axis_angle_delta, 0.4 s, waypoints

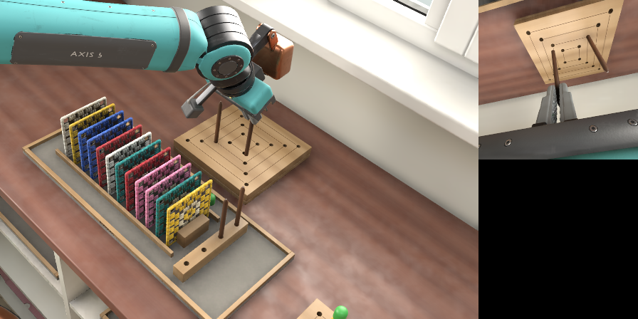R 657 -320 956, 49 -7 -87, 15 99 0, 6. Camera -34 -667 1593, 64 33 -70, 55 -83 11

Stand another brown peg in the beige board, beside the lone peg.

position: 0.2 0.1 -1.0; rotation: 0.04 -0.98 0.18 0.2; gripper: 0.0
